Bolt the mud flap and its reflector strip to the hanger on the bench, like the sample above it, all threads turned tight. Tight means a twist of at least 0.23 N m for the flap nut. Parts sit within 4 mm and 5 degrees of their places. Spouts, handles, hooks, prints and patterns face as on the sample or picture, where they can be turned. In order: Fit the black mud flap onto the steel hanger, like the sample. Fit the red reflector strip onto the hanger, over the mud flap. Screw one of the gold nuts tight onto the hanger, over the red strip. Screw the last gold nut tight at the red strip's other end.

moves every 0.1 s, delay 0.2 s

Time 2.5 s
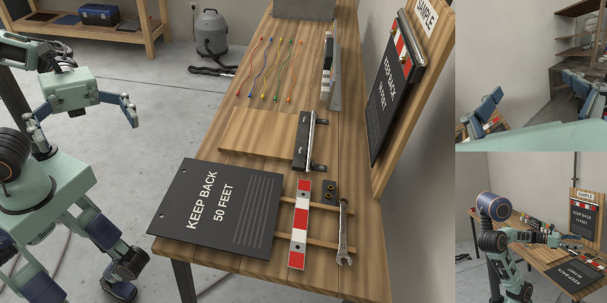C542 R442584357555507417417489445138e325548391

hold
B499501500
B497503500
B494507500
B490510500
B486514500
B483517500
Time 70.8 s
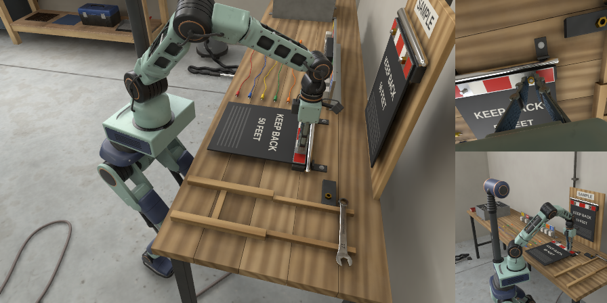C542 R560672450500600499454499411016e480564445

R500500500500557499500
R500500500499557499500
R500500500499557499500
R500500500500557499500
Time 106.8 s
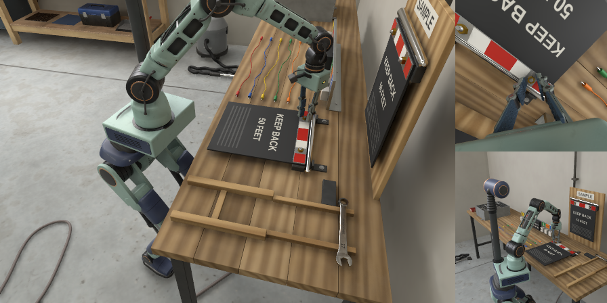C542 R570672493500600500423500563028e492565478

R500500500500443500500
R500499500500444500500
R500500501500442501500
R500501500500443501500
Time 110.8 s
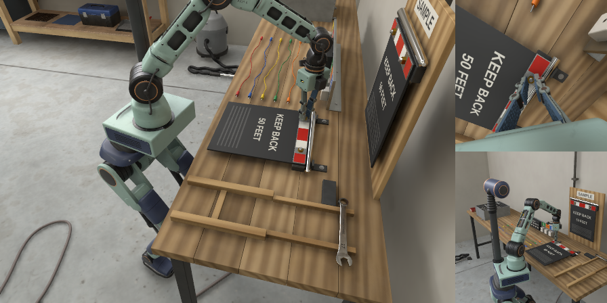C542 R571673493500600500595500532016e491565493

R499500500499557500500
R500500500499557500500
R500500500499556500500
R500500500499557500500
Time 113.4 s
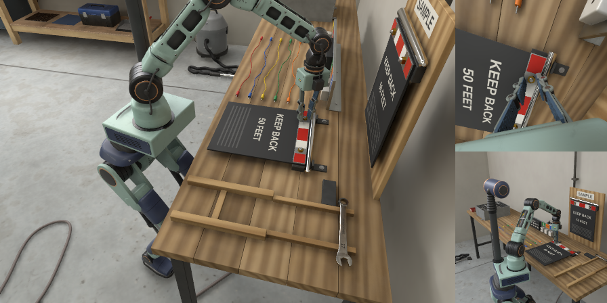C542 R571673493500600499586500551028e492564491

R500500500501443500500
R500500500501444500500
R500500499500444500500
R500500500500444501500e501501490
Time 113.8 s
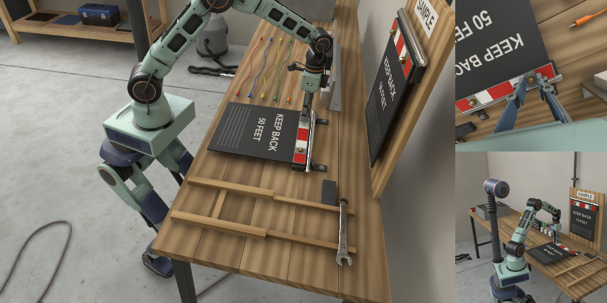C542 R570673493500600500518500598028e492564485

R500500501500443501500
R500500500500443500500
R500500499500443500500
R500500500500443501500
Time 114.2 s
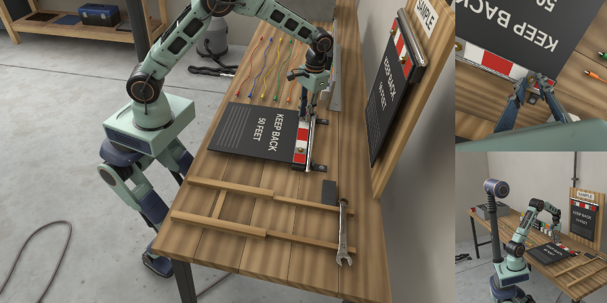C542 R570673493500600500429500571028e492565480

R500500501500444501500
R500500500500444501500
R500500500500443500500
R500501500501443500500
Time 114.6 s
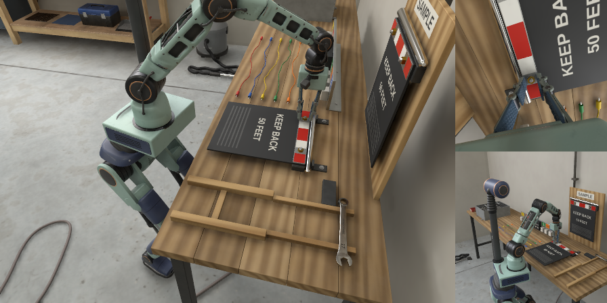C542 R570673493500600499400500505028e494566473

R500500500501443501500
R500500500500443501500
R500500500500443500500
R500500500500444500500
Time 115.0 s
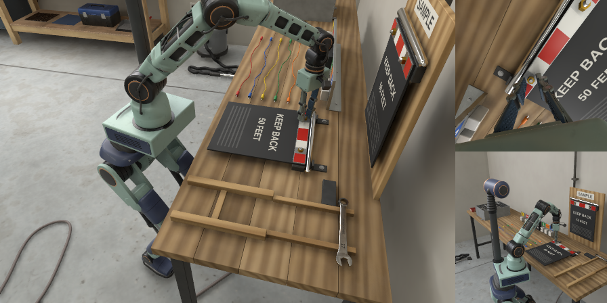C542 R571673494500600500431499427028e495568467

R500500500500443501500
R500501501500446501482
R500500500501464500500
R500500500501483500500
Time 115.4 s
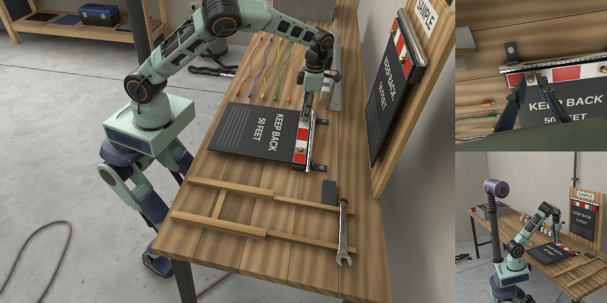C542 R571673494500600499508499400027e496571460

R500500500
hold
hold
hold
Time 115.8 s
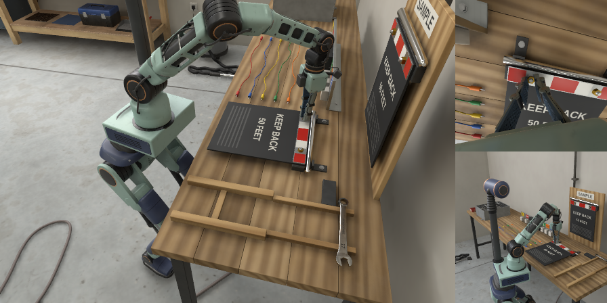C542 R570673494500600500523500403017e496572459

hold
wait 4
R501500499500523500500
R501500499499547500500
R501500499499556499500
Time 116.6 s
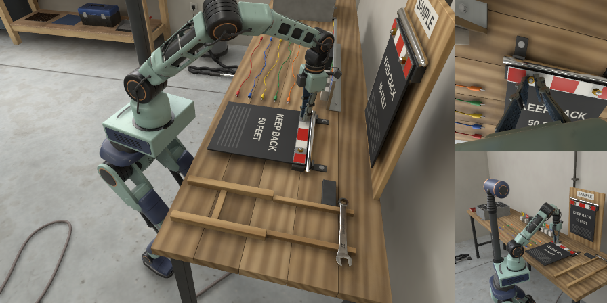C542 R570673494500600500518500402016e496572460

R500500499499557499500
R501500499499557499500
R501500499499557500500
R500500499499557500500
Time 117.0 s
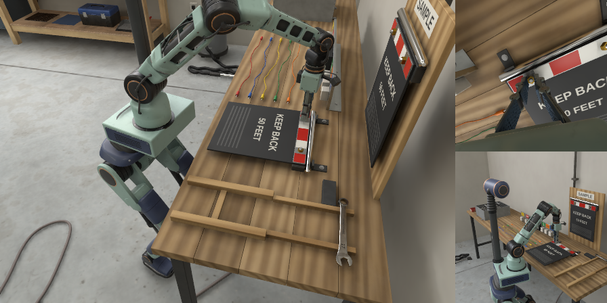C542 R570673494500600500440500420016e495568466

R500500499499557499500
R500500499499558499500
R500500499499557500500
R500500499499557500500
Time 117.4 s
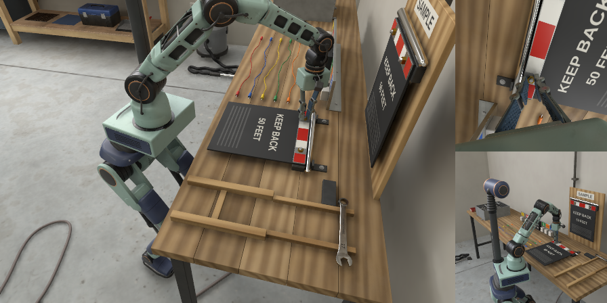C542 R570673494500600500400500493016e493566473

R500500499499557500500
R500500499499557500500
R500500499499557500500
R500500499499557500500
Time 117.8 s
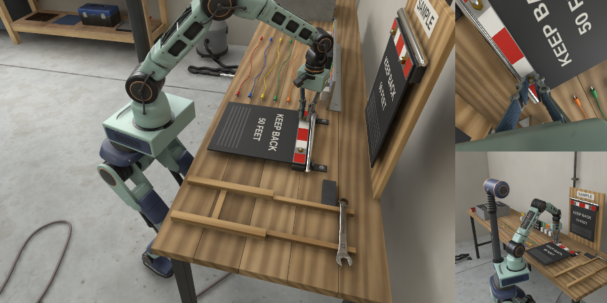C542 R571673494500600500437499578016e493565479

R500500499499556500500
R500500499499557500500
R500500499499557500500
R500500499499557500500
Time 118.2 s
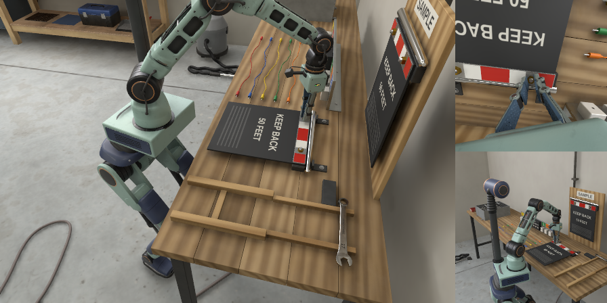C542 R571673494500600501507499600016e492564485

R500500499499557500500
R500500499499557500500
R500500499499557500500
R500500499499557500500
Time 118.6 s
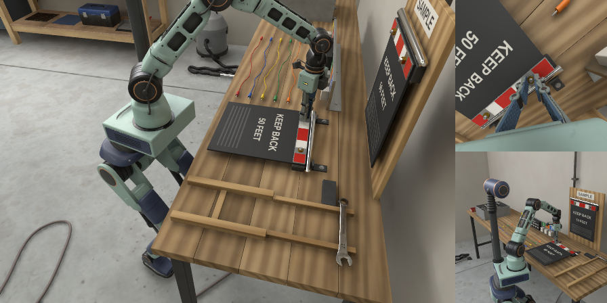C542 R571673493500600501580500560016e492565491

R500500499499556500500
R500500499499557500500
R500500499499557500500
R500500499499557500500
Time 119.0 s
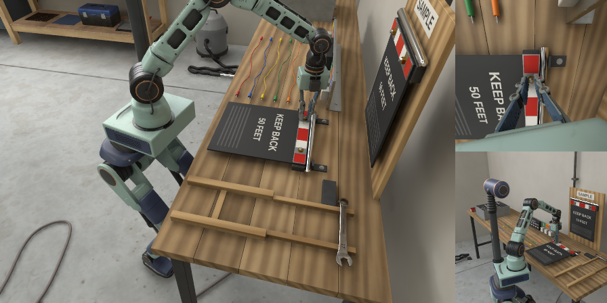C542 R571673493500600501598500479016e491565497

R500500499499558500500
R500500499499556500500
R500500499499553500511
R500500499499536500500
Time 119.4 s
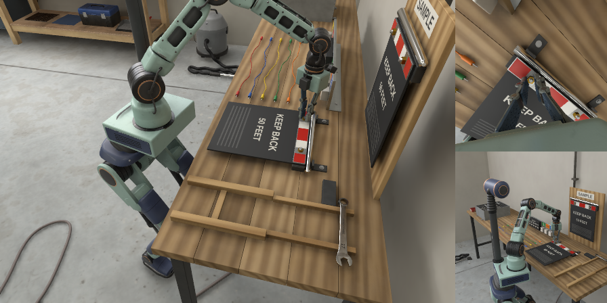C542 R571673493500600500549500413016e491567504

R500500499499517500500
R500501501
R500501501500501501500
hold
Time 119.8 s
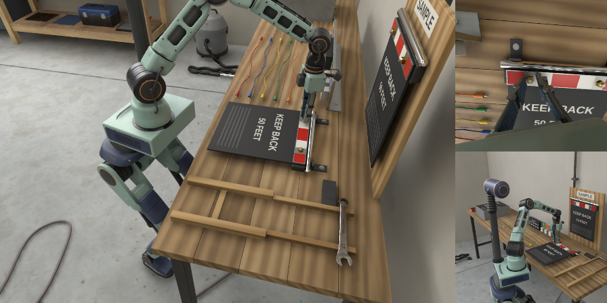C542 R571673493500600500505500400028e491568507

R500500500500500500500
R500500500500496500500
R500500500500476500500
R500501501500455500500
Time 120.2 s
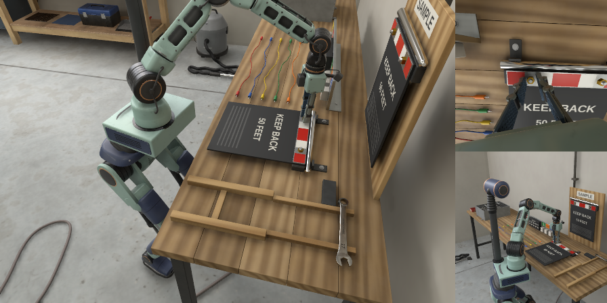C542 R571673493499600500508500400028e492569507

R499500501500446500500
R499500501500444500500
R500499500501443500500
R501500500501443501500
